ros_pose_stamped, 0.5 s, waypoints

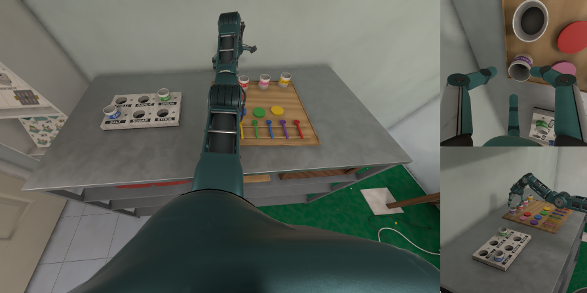R 766 -189 103, 29 9 -95, -74 66 -16, 67, tips 0 -42 152, 36 21 153, -36 21 153. Base. Camera 99 -14 496, 53 -11 -84, -21 -98 0
pose: {position: {x: 0.7663, y: -0.1892, z: 0.1027}, orientation: {x: -0.414, y: 0.897, z: -0.019, w: 0.152}}
gripper: {position: 0.0675}
thumb: {thumb_x: 0.0000, thumb_y: -0.0421, thumb_z: 0.1522}
index: {index_x: 0.0364, index_y: 0.0210, index_z: 0.1527}
middle: {middle_x: -0.0364, middle_y: 0.0210, middle_z: 0.1526}
base: {forward: 0.0000, left: 0.0000, turn_left: 0.000}

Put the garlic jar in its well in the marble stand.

pose: {position: {x: 0.7634, y: -0.1872, z: 0.0639}, orientation: {x: -0.415, y: 0.897, z: -0.018, w: 0.152}}
gripper: {position: 0.0680}
index: {index_x: 0.0350, index_y: 0.0200, index_z: 0.1527}
middle: {middle_x: -0.0359, middle_y: 0.0204, middle_z: 0.1526}
